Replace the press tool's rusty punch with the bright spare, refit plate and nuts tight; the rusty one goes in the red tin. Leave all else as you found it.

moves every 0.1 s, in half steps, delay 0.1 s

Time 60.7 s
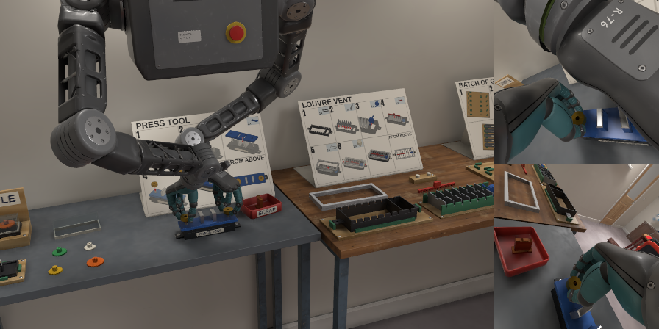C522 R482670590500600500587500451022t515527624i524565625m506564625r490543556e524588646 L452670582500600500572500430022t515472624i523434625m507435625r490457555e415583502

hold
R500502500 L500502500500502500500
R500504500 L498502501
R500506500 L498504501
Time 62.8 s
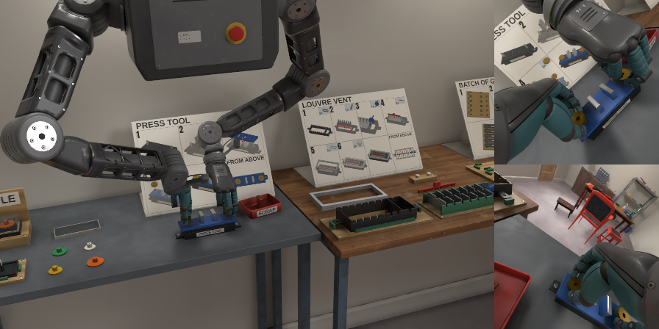C522 R482671590499600500531500405023t512525624i523563624m506564625r490543556e546587644 L452671583501600500505500400024t516474624i524435625m507436625r490457555e387584507

R519506485t501497500i500507501m500506501 L486504521t499503499i499494500m500493500
R520504481t503497499i500509500m500509500r500498504 L486504525t499503499i500492500m500491500r500502505
R522504475t505500500r500497506 L486502531t499501499r500503506
R518502468t506504500r500497507 L494500534t499497499r500502508
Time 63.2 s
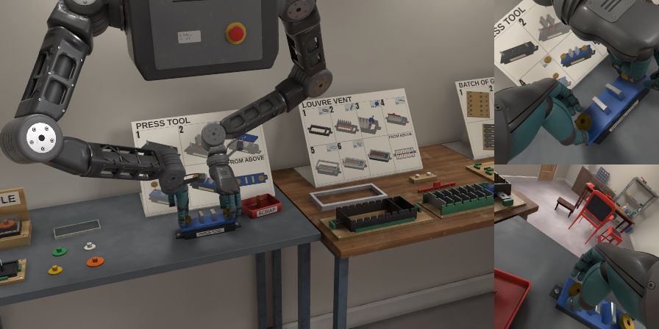C522 R485672588499600501531501405044t512512624i523571625m506571625r490542558e549588643 L449672587500600499505499400043t515486624i523428625m507428625r490459558e386585509

R510500465t504509500i500502500r500499506 L504500535t500493500r500500506
R495500467t501513499 L517500528t502491500r500500504
R484500470498500499500t497515499 L528498519t506490500
R472500481t493512499r500500501 L533498501t509491500r500500501
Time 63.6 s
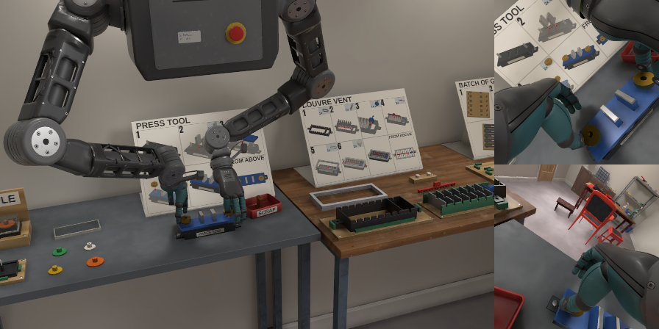C522 R487672583500600500530500405046t522513624i523574625m506574625r490540565e549589641 L449672593499600500505500400045t508485624i523426625m507425625r490460565e388587511

R466500496r500500501 L536498492t512495501
R467500511t488499500 L530502477t512502502
R475500522t490493501 L517504470t509507502
R489502530t492489501 L502504465t505511502
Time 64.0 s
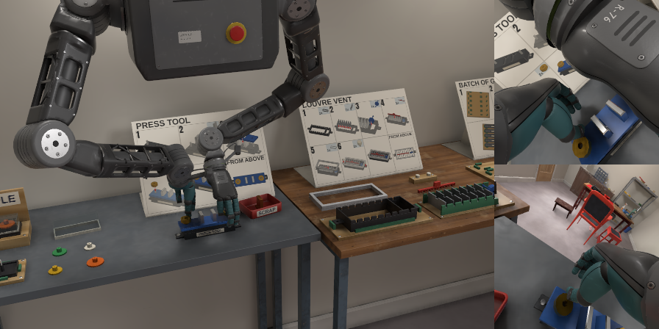C522 R482672581500600500530500405028t517531622i523574625m506574625r490540566e544591640 L455671593500600500505500400029t516470623i523426625m507425625r490460566e392589511

R500502534t496487502 L491504468t501513502
R512502529t500487502 L480504477t496513501
R521502521t504488502 L472502488t494511501
R529502509t508493501 L470500502t492507500
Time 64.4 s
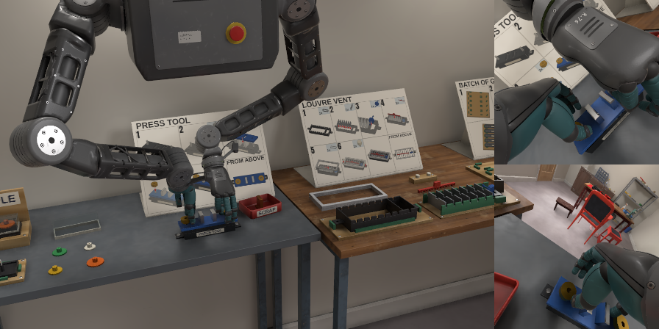C522 R481672586500600500531500405042t505517624i523574625m506574625r490540566e546589642 L453672586501600500505500400042t525483625i523426625m507425625r490460566e389586508

R528502498t510498501 L473500513t491502500
R525500487t510503501 L483500522t491497499e483506516
R519500477t509507500 L491500529t493493499
R507500471t506511500 L504500528t496490499
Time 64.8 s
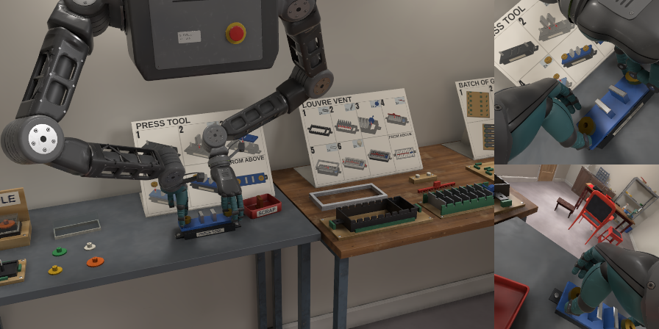C522 R486672586500600500531500405052t515507625i523574625m506574625r490540566e549588642 L449672589500600500505500400051t514492624i523426625m507425625r490460566e386586510

R495500469t502513499 L515500525t500488500
R481500473t498514499 L526498516t504488500
R474500484t494511499 L532498505t508489501
R467500499 L534500491t512492501
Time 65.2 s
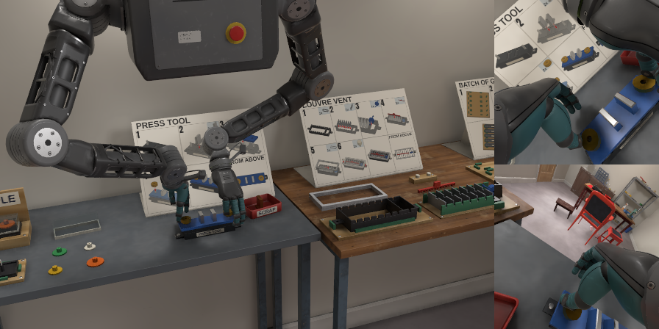C522 R486672581501600500530500405041t526518624i523574625m506574625r490540566e548590640 L450672593499600500505500400042t504483623i523426625m507425625r490460566e388588512

R468500509t490501500 L530502477t513499501
R475500522t488494501 L515504469t512505501
R485502531t489489502 L504504466t508511502
R498502535t492485502 L491504468t503515502
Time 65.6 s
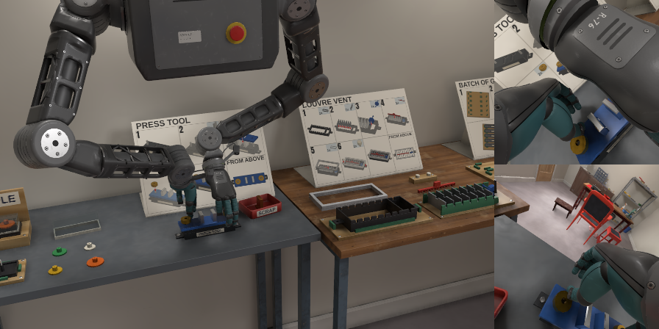C522 R481672582500600500530499405026t514533622i523574625m506574625r490540566e543590641 L455672590500600500505500400027t520468622i523426625m507425625r490460566e392588510

R511502534t498482503 L480504475t497517502
R522502525t504483502 L472504490t494515502
R530502513t509488502 L470502502t492510501
R528502496t511495501 L473500513t491504500
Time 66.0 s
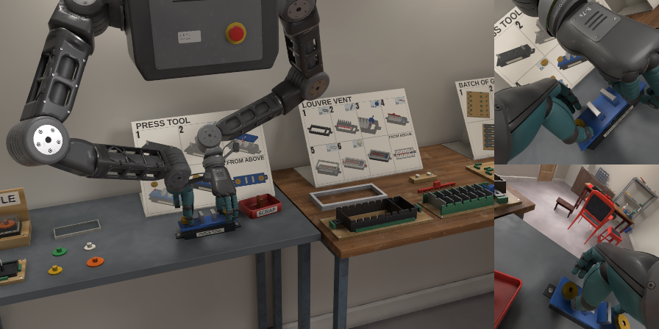C522 R483672587500600500531500405046t506513624i523574625m506574625r490540566e547588642 L452672586501600500505500400047t524488625i523426625m507425625r490460566e388585508

R524500484t509501501 L481500522t490497500
R515500477t507506500 L492500527t492494499
R506500473t504509500 L502500530t494489499
R493500473t501512499 L515498525t498487499
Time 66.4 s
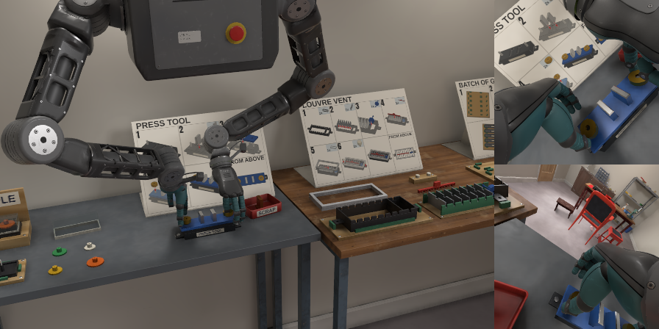C522 R487672585500600500531500405053t519506625i523574625m506574625r490540566e549589641 L448672590500600500505500400052t511492624i523426625m507425625r490460566e387587510

R481500473t497514499 L526498518t503487500
R471500485t493512499 L532498503t507488500
R466498494t488512499 L533500493t512492501
R463498504t485508500 L526502476t513498501
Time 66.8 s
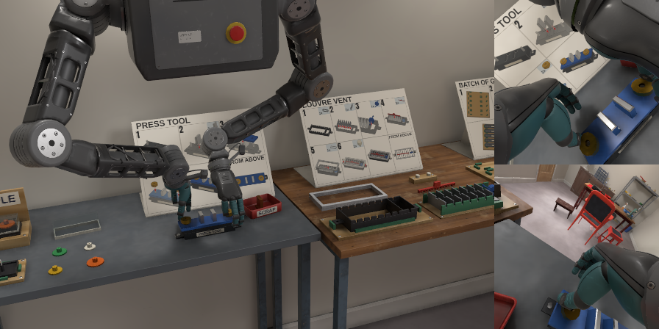C522 R485672582501600500530500405039t530519624i523574625m506574625r490540566e546590640 L453672594500600500505500400034t506475622i523426625m507425625r490460566e391589512

R464500514t482501500 L512504466t511504502e505496491
R476502531t483493501 L500504466t507509502
R495504538t488487502 L490504470t502513502
R511504533t495482503 L480504475t497515502
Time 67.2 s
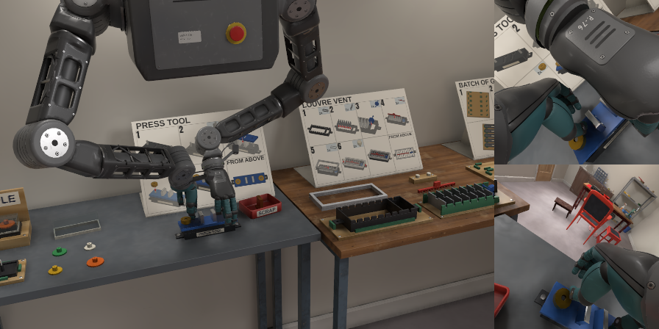C522 R480672583500600500530500405026t509533621i523574625m506574625r490540566e544590641 L455672589501600500505500400029t523470623i523426625m507425625r490460566e391587510

R520502523t502482503 L471504485t494515502
R528502512t507486502 L466502500t491512501
R529502500t512493501 L471502512t490505500
R525502487t513499501e515494500 L481500522t489498499
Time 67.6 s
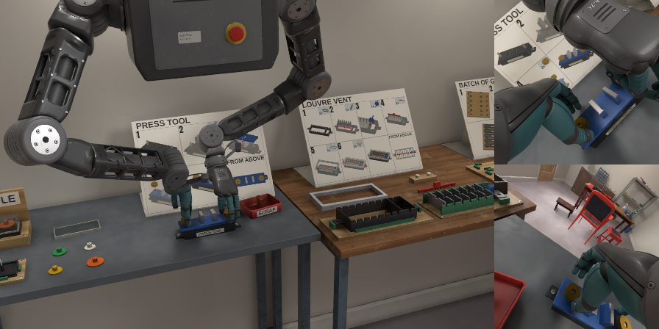C522 R484672587500600500531500405049t504510624i523574625m506574625r490540566e548588642 L450672587500600500505500400050t521491625i523426625m507425625r490460566e387586509

R518500476t513505501 L494500527t492494499
R506500473t510511501 L506500529t495491499
R495500469t505515500 L516500524t500490500
R483500474t500517500 L525498514t504489500
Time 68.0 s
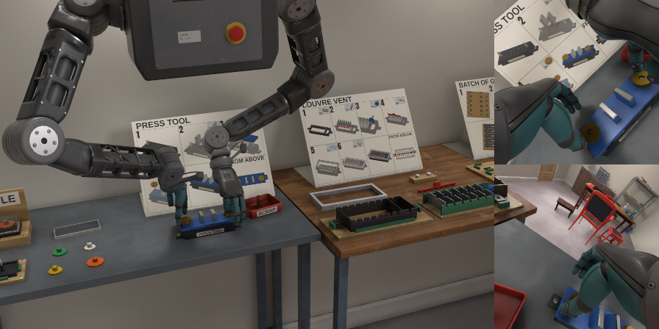C522 R487672583500600501531500405054t522505625i523574625m506574625r490540566e548589641 L449672592500600500505500400049t507489624i523426625m507425625r490460566e388588511

R472500481t495517499 L532498503t508490501
R468500495t490513499 L534500491t512493501
R466498502t486510499 L528502477t513499501
R469498514t483504500 L513504464t511504501
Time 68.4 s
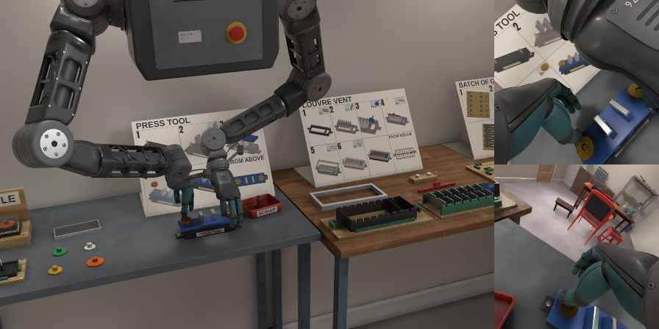C522 R484672581501600500530500405033t531526623i523574625m506574625r490540566e545590640 L455672594500600500505500400032t511472623i523426625m507425625r490460566e392589511

R475500528t482495501 L498504464t507508501
R492504535t485488502 L488504469t502512502
R504504535t490481503 L478502477t497513502
R519504528t496477504 L472502490t494512502e473490498
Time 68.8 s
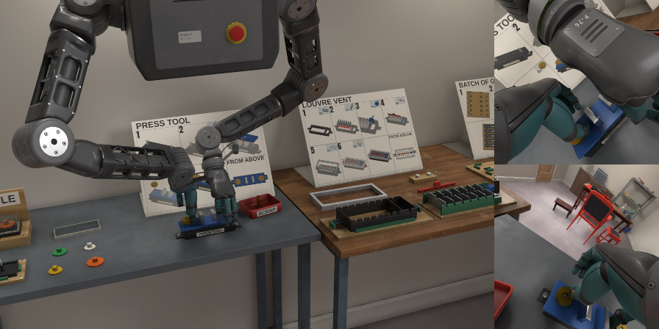C522 R481672584500600499530499405022t511537620i523574625m506574625r490540566e544590641 L455672588501600500505500400033t524474623i523426625m507425625r490460566e391587509

R527504521t502477503 L470502504t492508501
R531502507t508483502 L476502518t490503500
R530502490t514492502 L484500525t491497499
R519502477t515500502 L492500527t493493499
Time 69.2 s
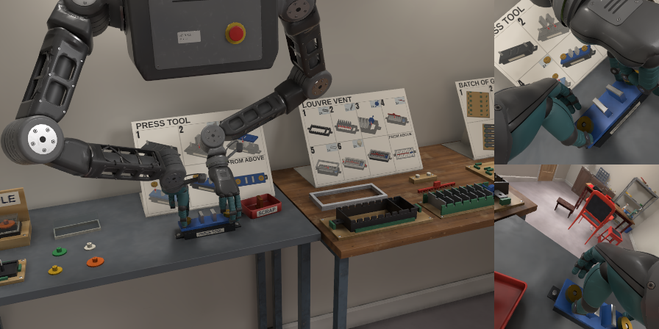C522 R485672587500600500531500405052t503507623i523574625m506574625r490540566e548588642 L449672588500600500505500400051t517492625i523426625m507425625r490460566e386586510

R507500471t514507502 L502498530t496490499
R494500471t510514501 L518498524t500488499
R488500471t505519500 L526500516t504490500
R486500469t499523500 L528500512t507491500
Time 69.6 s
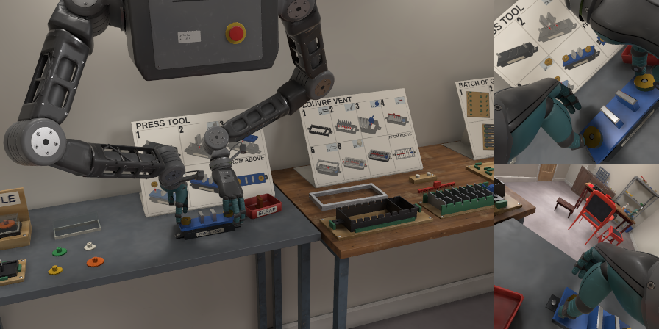C522 R486672583500600501531501405059t521500624i523574625m506574625r490540566e548589641 L449672593500600500505500400045t507486624i523426625m507425625r490460566e388588512

R485498466t497526500 L525500507t510495501
R474498476t494528499 L526502489t506499500
R456498493t489530498 L524502469t502502500
R456498514t484528498 L516500453t500503500
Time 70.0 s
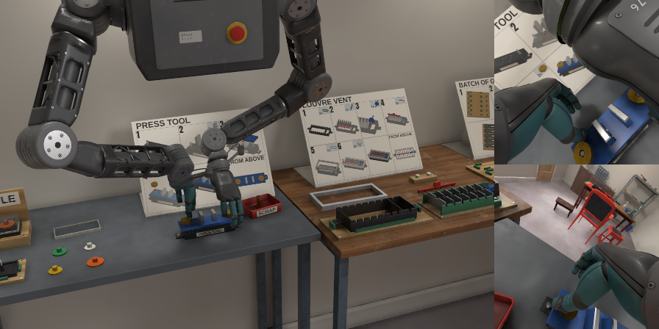C522 R484673582501600501530501404050t537509623i523574625m506574625r490540566e544591640 L456672595500600500505500400036t516477624i523426625m507425625r490460566e393590512

R465496525t479524498 L497500447
R480494534t475518498 L474498448t500502500
R493494538t473511499 L460494459e460476486
R492494527t474502500 L468494476e471484493
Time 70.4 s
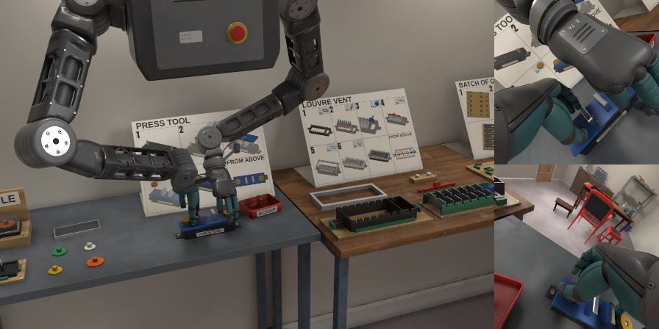C522 R483672588502600500530500404025t532534621i523574625m506574625r490540566e546589643 L455672585500600500505500400039t515480624i523426625m507425625r490460566e389585508

R486494512t475495500
Rt473492499
Rt474491498
Rt483494498
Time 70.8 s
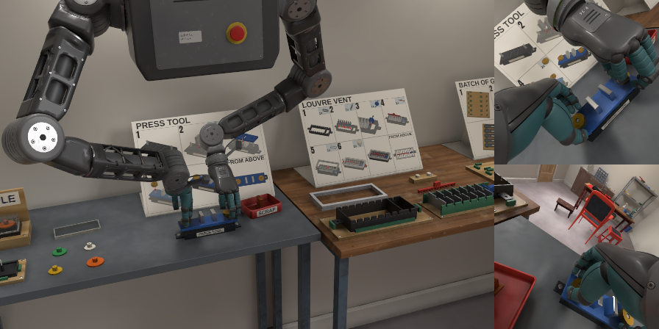C522 R482672591500600500530500405032t506527622i523574625m506574625r490540566e546588643 L453671583500600500505500400040t515481624i523426625m507425625r490460566e387584507

Rt504493502
Rt515494503 L504500501
Rt516496503
L501502498
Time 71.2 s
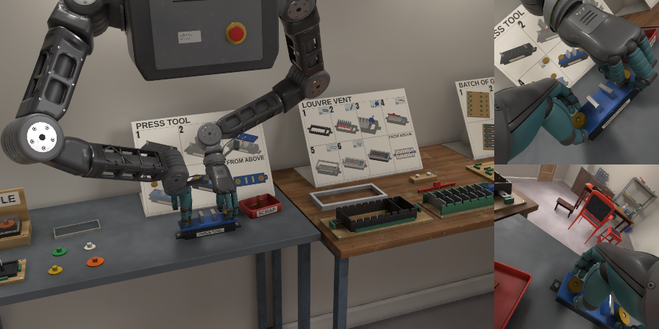C522 R481672591500600500531500405038t508521623i523574625m506574625r490540566e546588643 L452671583500600500505500400040t515481624i523426625m507425625r490460566e388584507

Rt504499501
hold
Rt501500500
Rt501512500i500489500m500489500 Lt500489500i500512500m500511500
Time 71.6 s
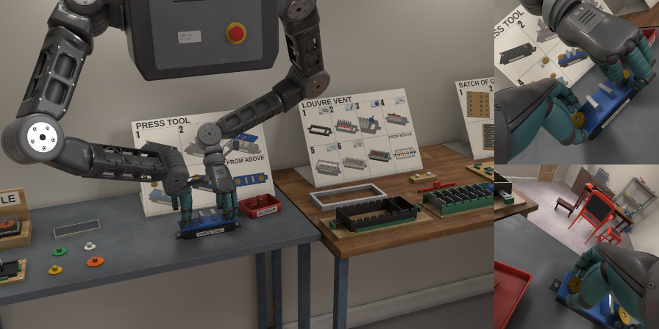C522 R481672591500600500531500405040t514519624i523574625m506574625r490540566e546588643 L453672583500600500505500400040t515481624i523426625m507425625r490460566e388584507

L500500500500502500500
R499500502500502500500t500508500i500492500m500493500 Lt500490500i500508500m500511500
Rt500503499i500501500m500501500r500500499 Lt500502500i500501500m499500500
R500500500500502500500t501509497i500499499m500498498r500500497 L500502500500502500500t500495499i500504499m499502499r500500499
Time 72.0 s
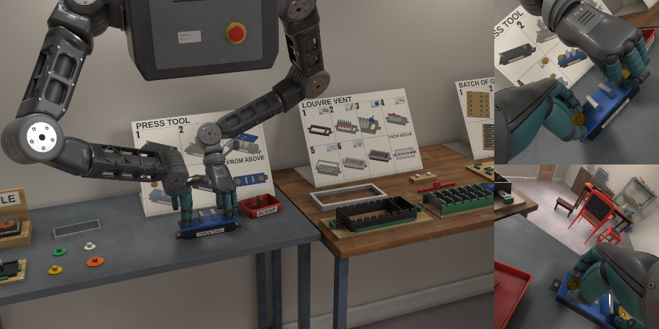C522 R481672591500600500530500405025t515526625i524566626m506567626r490540566e546588643 L453672583500600500504500400025t515474625i524434626m507434626r490460566e387584507

R500500500500504500500t502515495i499495498m500494497 L500502500500504500500t501488497i499507498m499505498r500500497
R501500498500516500500i499494498r500500497 L501500498500516500500t501483495i499509497m500508497
R501500498500538500500t501515496i499492498m500491497r500500497 L501500498502538501500m500507497r500500497
R501500498498556501500 L498500499507564498500t501483495i499510497m500508497r500500497
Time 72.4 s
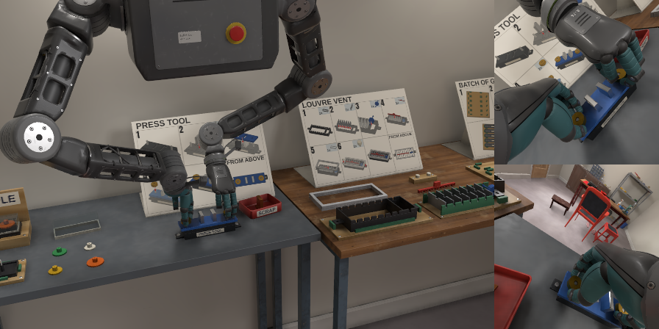C522 R481672591500600500522500402023t515528624i523566625m506567625r490540562e547588643 L453672582500600500496500400023t516473624i524435625m506435625r490460563e386584508

R501500498496566501500r500500497 L498500499514588496500
R500500500493566502500t502516496r500501497 L498500499514598494500r500500497
R500500500493560504500 L498500499511592493500t500484496m500508497r500499497e402488598
R502500501491554503500m500493498r500501497 L499500502506584493500e421490604
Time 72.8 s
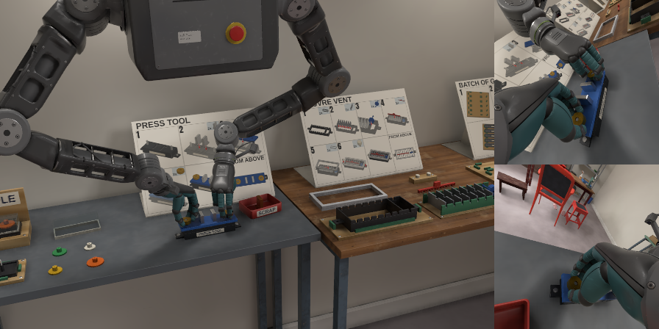C522 R481672591499600497477497403022t514528624i524565625m506566625r490541559e560586638 L453672582505600507439508421022t516473624i524437625m506435625r490459560e367583520

R502500499493548504500 L499500502502574494500e436492610
R501500498493544504500t506516496r500501498 L501500504499566496500i498508498r500499498e448494618
R501500498494540507500 L501500502499562498500
R501500498494540505500 L504500501501562498500t496484496e471490633
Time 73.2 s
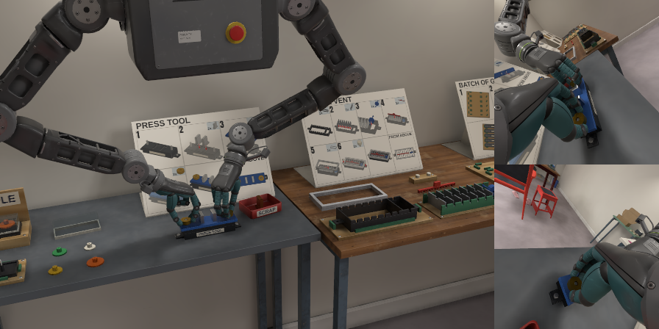C522 R481672591495600492443490418022t511528624i524564625m507566625r490542556e572583631 L452672582511599504407511466021t519473624i524436625m506437625r490458557e351580548

R501500498497542503500t509516496m499492497r500501500 L504500501499562498500e485486635
R501500498497542503500 L504500499499564498500t494483495m500505498r500499499e498482639
R501500498499542504500 L504500499498566499500e510480641
R499502498499552502500t510516495 L504500499500580506500e531482647
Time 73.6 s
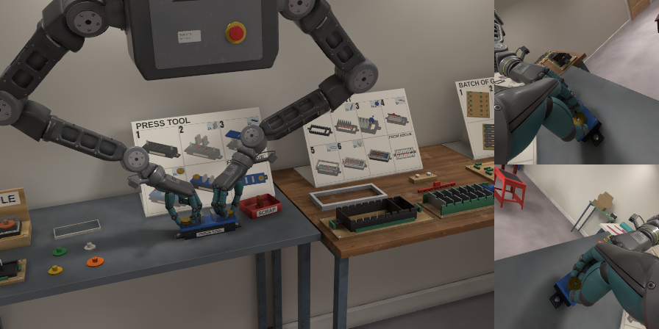C522 R482672591491599492424488436022t511529624i524565625m507566625r490543556e578582626 L452672583512599500401512503021t519473624i524436626m505438625r490457556e349578568

R499502498500564500500 L507500498503598511500t492483495m501504498
R499502498500570500500e538500401 L506500495504606514500
R497500497502570501500e531500388 L506500495507604512500
R499500498502552501500 L503500497505578510500e570498575
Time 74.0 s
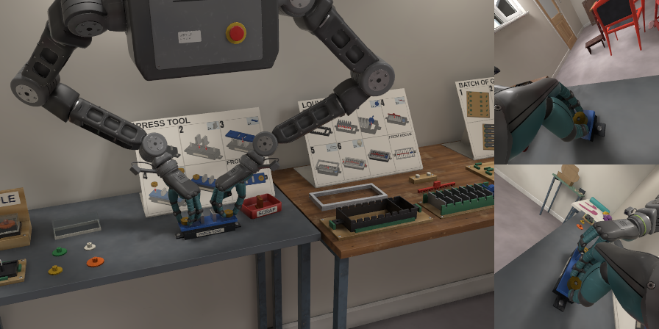C522 R482672591489599496404488474022t513528624i524565625m506566625r490543556e585581612 L453672583503600498423504564022t519474624i523435626m506438624r490457556e358574598

Rt509516496 L499500496503540505500t495483495i499511497m500502499
L495500494
Rt505514496m499489495 Lt502484495
Lt504485496i498512496
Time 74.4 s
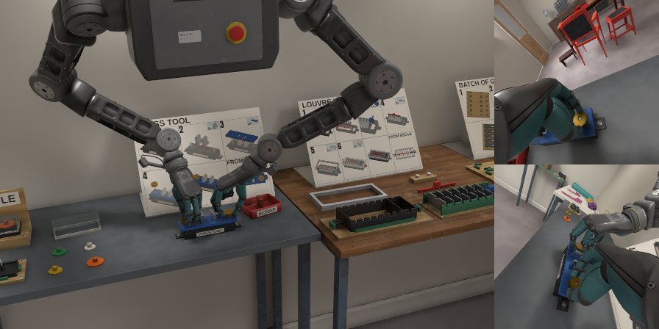C522 R482672591488599499401488490021t518529624i524564625m506567625r490543556e588581600 L453672583501600500442500581019t510471624i524435626m506439624r490457556e367574608

R495500503500518500500e501500461 L497500495499518502500
R495500503500544500500e498498401 L497500495499542502500e530512513
R496500501501560498500t503515496m500491496e488494357 L497500495499558502500
R499500498501550498500e484492376 L497500495499548502500e539510518
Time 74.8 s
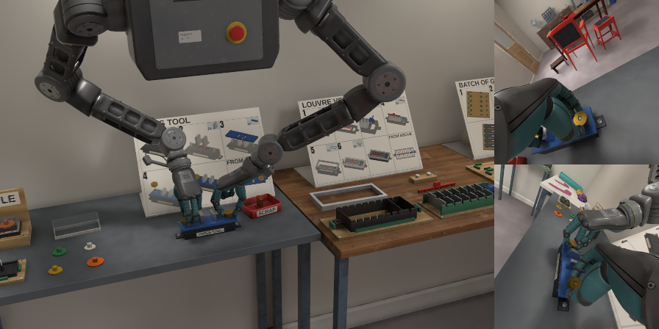C522 R481672591489599501402489514022t516528624i524564625m505565624r490543556e588580584 L453672583501600500463500593020t513473624i523435626m506439624r490457556e372575610

R500502500502526499500 L497500497499526502500
Lt500483495m501500501
hold
Rt506515496m500492497 Lt499484495
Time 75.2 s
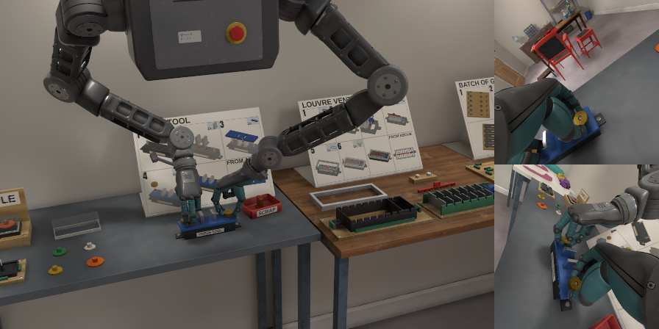C522 R482672591490599503404489524022t515529624i524565625m506566624r490543556e586579575 L453672583500600500473500596021t516473624i523435626m506439624r490457556e375576612

Rt503507499i499497500m500496499 Lt499492498i500506499
Rt500499500i500501500m500501500 Lt500501500i500499500m499500499
Rt500498500i500502500m500502500 Lt500502500i500497500m499498499
R499500502t500496500i500504500m500504500 Lt500504500i500495500m500496499
R500490500t500491500i500508500m500508500r500499503 L498488499t500510500i500489500m500487501r500501503
R500474500t501491500i499508500m500506500r500499505 L500472500t500516500i500486500m501480501r500501505
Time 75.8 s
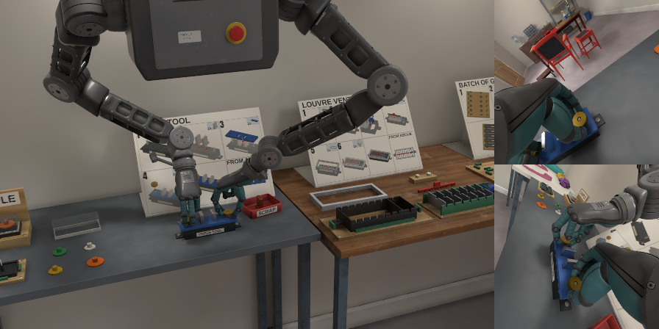C522 R482671591490599503404490525029t514525624i524568625m506570625r490543556e587579575 L452672582500600500474500596029t515477624i523430626m506435624r490457556e375575612

R508450502t501494500r500499505 L492450498t500511500m500485501r500501505
R519428506499500498500t500499500r500499505 L481428494t500505500r500501505
R542416513498500491500r500499505 L456416487r500501505
R567416522496500486500r500498504 L431416480t500499500r500501504
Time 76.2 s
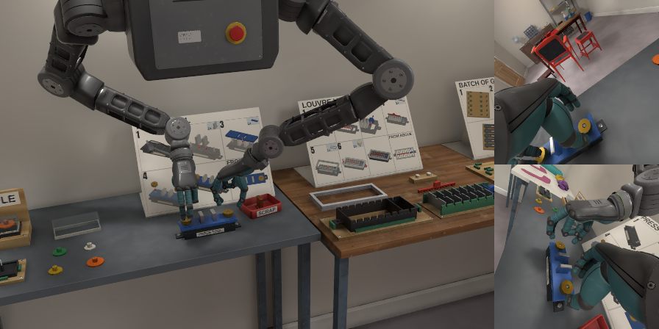C522 R484660592491600502404491525041t515518624i524575625m506575625r490542562e594571578 L450660581500600500474500596056t515489624i523418626m506418625r490459562e367568612

R570432525496500486500 L428432476r500501503e425438478
R555454518497500491500 L444454484e441458472
R533476510500500494500 L467478490e466486473
L487492494
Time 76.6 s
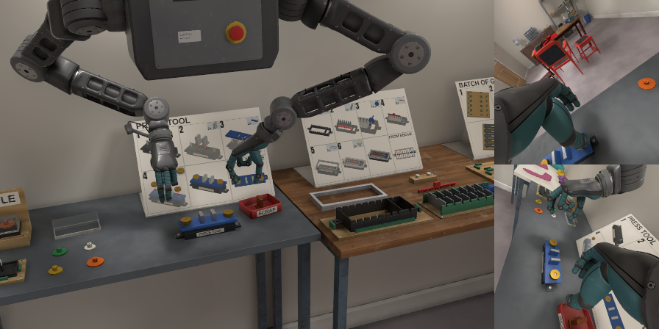C522 R497647596499600500403499525041t515519624i523575625m506575625r490540566e603559587 L437647577500600500473500596055t515488624i523418626m506418625r490460566e354559607

hold
hold
hold
hold
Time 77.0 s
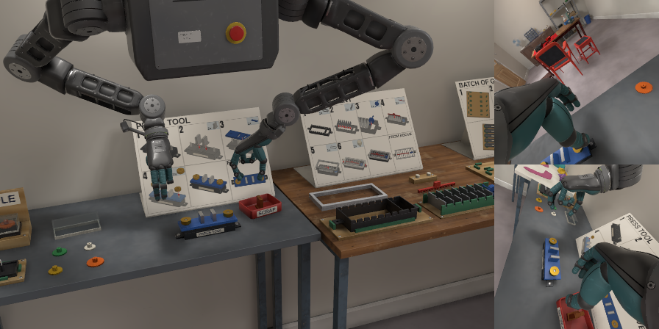C522 R498647596500600500403500525041t515519624i523575625m506575625r490540566e603559587 L436647577500600500474500596055t515488624i523418626m506418625r490460566e354559606

L498500499
L498500501
L498500501
hold
hold
